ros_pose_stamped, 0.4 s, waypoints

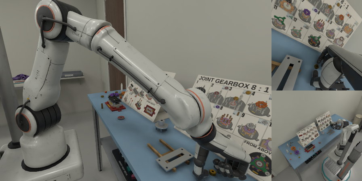R 550 -389 -2, 0 0 -100, 98 -19 0, 18, tips 24 39 154, 24 94 156, 9 62 105, -14 57 94, -31 55 85. Base. Camera 163 -618 387, 43 86 -26, 89 -45 -1
pose: {position: {x: 0.5500, y: -0.3889, z: -0.0021}, orientation: {x: 0.771, y: 0.637, z: 0.000, w: 0.002}}
gripper: {position: 0.0178}
thumb: {thumb_x: 0.0245, thumb_y: 0.0389, thumb_z: 0.1543}
index: {index_x: 0.0243, index_y: 0.0944, index_z: 0.1560}
middle: {middle_x: 0.0089, middle_y: 0.0617, middle_z: 0.1052}
ring: {ring_x: -0.0140, ring_y: 0.0570, ring_z: 0.0939}
little: {little_x: -0.0306, little_y: 0.0554, little_z: 0.0849}
base: {forward: 0.0000, left: 0.0000, turn_left: 0.000}

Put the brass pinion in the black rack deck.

pose: {position: {x: 0.5498, y: -0.3887, z: -0.0081}, orientation: {x: 0.771, y: 0.637, z: -0.001, w: 0.001}}
gripper: {position: 0.0057}
thumb: {thumb_x: 0.0245, thumb_y: 0.0492, thumb_z: 0.1543}
index: {index_x: 0.0254, index_y: 0.0853, index_z: 0.1564}
middle: {middle_x: 0.0088, middle_y: 0.0625, middle_z: 0.1056}
ring: {ring_x: -0.0141, ring_y: 0.0570, ring_z: 0.0945}
little: {little_x: -0.0302, little_y: 0.0552, little_z: 0.0853}
base: {forward: 0.0000, left: -0.0002, turn_left: 0.000}
